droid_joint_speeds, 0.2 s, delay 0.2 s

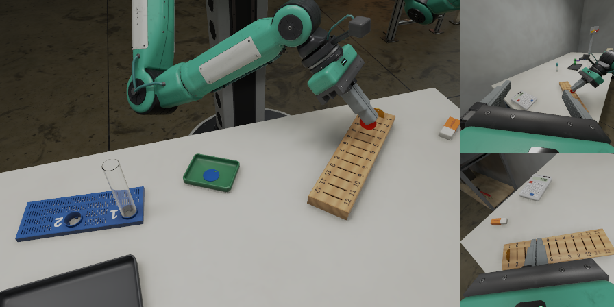R joints 31 18 -37 115 -153 79 13, 603 -25 80, 59 44 -68, 60 -80 0, 0. L joints 17 37 3 115 90 -55 130, 608 262 241, 62 -78 -10, -77 -58 -27, 110. Torso joints 585. Camera 998 -418 485, -68 22 -69, 35 94 -4

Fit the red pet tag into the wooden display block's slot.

[0.09, 0.21, 0.19, -0.28, 0.35, -0.19, -0.30, 1.00, 0.00, 0.00, 0.00, 0.00, 0.00, 0.00, 0.00, 0.00, 0.000]
